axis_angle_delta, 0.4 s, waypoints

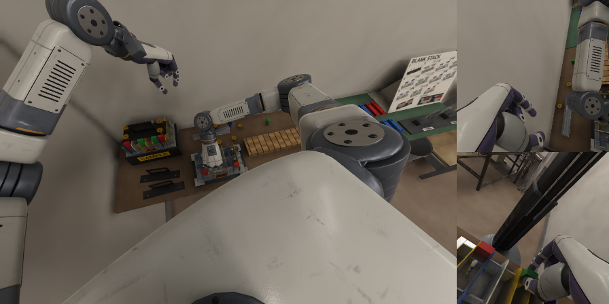R 348 -169 98, -6 4 -100, -91 41 7, 0, tips 15 37 124, 16 59 125, 7 45 63, -10 43 56, -22 41 51. L 538 -146 418, 0 0 -100, -28 96 0, 15, tips 15 -26 124, 15 -68 126, 7 -44 74, -10 -40 66, -22 -39 59. Base. Head -38 61. Camera 102 -40 732, 38 -30 -87, -61 -79 0

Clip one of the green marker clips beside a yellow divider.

right position: 0.0 0.0 -0.8; gripper: 0.1; thumb: 0.1 1.0 -0.3; index: 0.1 -1.0 -0.3; middle: 0.0 0.0 0.0; ring: 0.0 0.0 0.0; little: 0.1 -0.1 0.0
left position: 0.0 0.0 0.0; thumb: 0.0 0.0 0.0; index: 0.0 0.1 0.0; middle: 0.0 0.0 0.0; ring: 0.0 0.0 0.0; little: 0.0 0.0 0.0
